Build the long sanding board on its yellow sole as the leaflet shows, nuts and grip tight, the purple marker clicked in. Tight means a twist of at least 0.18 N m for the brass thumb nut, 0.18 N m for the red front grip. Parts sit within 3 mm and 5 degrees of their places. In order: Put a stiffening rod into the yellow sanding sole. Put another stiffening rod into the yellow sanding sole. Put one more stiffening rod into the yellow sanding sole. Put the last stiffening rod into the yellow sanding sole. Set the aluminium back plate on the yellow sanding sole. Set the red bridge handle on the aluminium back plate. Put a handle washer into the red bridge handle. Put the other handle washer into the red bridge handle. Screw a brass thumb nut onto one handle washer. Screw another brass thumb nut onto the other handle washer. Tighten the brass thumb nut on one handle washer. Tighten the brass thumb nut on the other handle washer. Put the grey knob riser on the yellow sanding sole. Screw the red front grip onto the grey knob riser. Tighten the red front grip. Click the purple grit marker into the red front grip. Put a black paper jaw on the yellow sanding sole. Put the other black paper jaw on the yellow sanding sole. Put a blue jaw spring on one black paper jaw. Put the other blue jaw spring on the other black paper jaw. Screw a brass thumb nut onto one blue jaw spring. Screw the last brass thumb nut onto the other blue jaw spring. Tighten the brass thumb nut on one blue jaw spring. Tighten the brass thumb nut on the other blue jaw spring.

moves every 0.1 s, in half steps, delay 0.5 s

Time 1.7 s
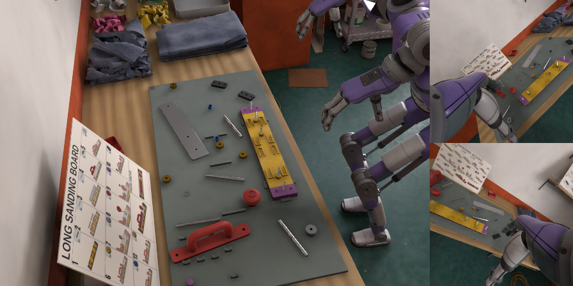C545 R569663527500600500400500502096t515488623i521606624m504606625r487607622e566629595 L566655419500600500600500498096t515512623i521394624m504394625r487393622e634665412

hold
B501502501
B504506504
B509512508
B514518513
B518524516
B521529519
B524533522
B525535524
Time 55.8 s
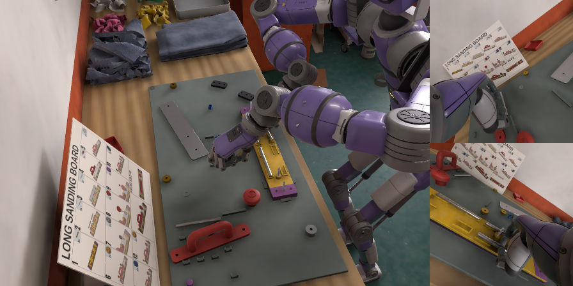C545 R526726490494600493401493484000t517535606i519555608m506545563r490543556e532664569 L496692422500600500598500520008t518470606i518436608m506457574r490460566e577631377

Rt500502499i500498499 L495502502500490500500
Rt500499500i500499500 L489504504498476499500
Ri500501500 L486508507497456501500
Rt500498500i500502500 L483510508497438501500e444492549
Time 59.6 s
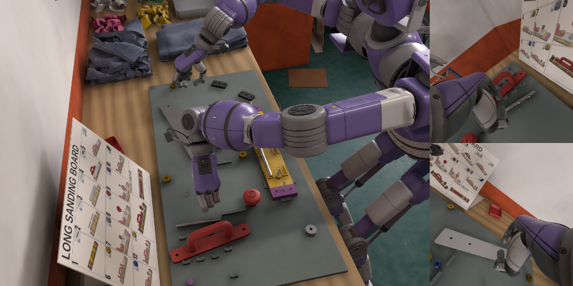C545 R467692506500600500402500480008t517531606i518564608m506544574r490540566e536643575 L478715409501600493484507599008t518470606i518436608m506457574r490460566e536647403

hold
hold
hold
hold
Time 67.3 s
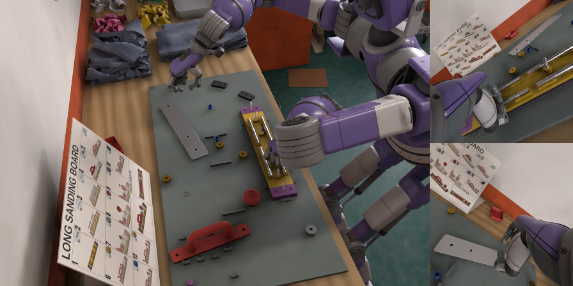C545 R464691502500600500402500480008t517531606i518564608m506544574r490540566e532644569 L532726453494600499596507526000t518465606i520446608m507455563r490457555e533650397

Rt498467510i504528506m498559539r497554551
Rt498477501m499553519r497564530
Rt497490498i503507498m500527503r500545507
Rm500511499r501518498
Rt499498499r501507498
Rr500503499
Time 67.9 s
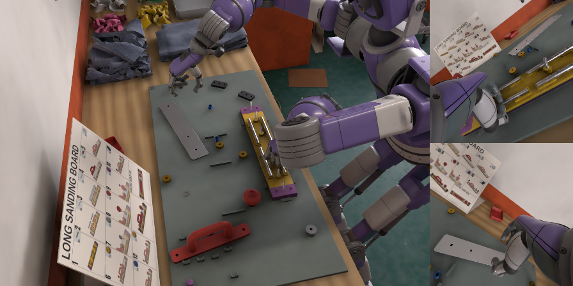C545 R464691502500600500402500480044t518511622i517588625m505552606r490541592e532644569 L532726453494600499596507526000t518465606i520446608m507455563r490457555e533650397

Rt500499500i500501500
Rt500506501i500496501m500498500r500498500 Lt501496499i500505497
R492504498496496498500t500514502i500487502m500492501r500492500 Lt500499500i500502499
R480512495491490496500t500517501i500484501m500487500r500488500 Lt500501500i500499500
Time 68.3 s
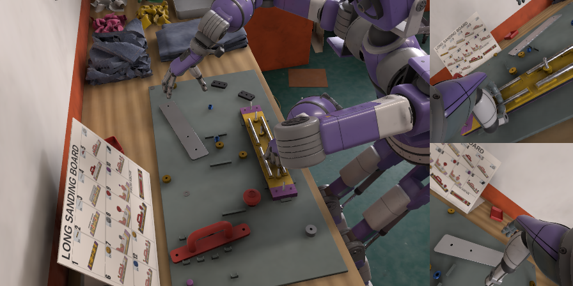C545 R464691502500600500402500480096t515489623i521604624m504603625r487604622e532644569 L532726453494600499596507526000t518465606i520446608m507455563r490457555e533650397

R472532494482480492500t500507500i500488500m500488500r500488500 Lt500501500
R468554494474470490500t500505500i500496500m500489500r500490500 Lt500502500i500498500
R470574497472472494500t500502500i500498500m500495500r500495500e500534500 Lt500503500i500498500
R478588499476478495500t500505500i500497500m500501500r500497500e496538494 Lt500505500i500495500m500500501r500500501
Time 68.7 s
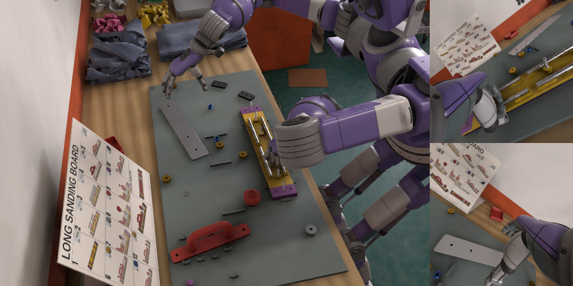C545 R464692502500600500402500480096t515491623i521603625m504605625r488605622e532644569 L532726453494600499596507526000t518465606i519446608m507455563r490457555e533650397

R489580499486488498500t500509500i500495500m500501500 L497486501i499493499m500501505r500502505
R496562500t500501500i499500500m500498500 L493470501t500501500m500501506r500503506
R500538500t500498500i500502500 L465460508501498498500m500500506r500503507
L431456517501494498500i499499500m500500506r500501506e503454493
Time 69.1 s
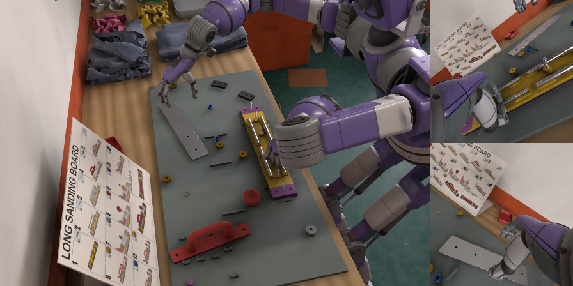C545 R459700500508599486407502464072t515503624i521590625m504590625r488591621e532647569 L532726453493600499596507526002t518467606i519444608m507455563r490457555e533650397

L403460524501490498500m500500505
L390468529502490496500m500500504
L386476529502490496500e496484518
L384482528501490498500e492488532
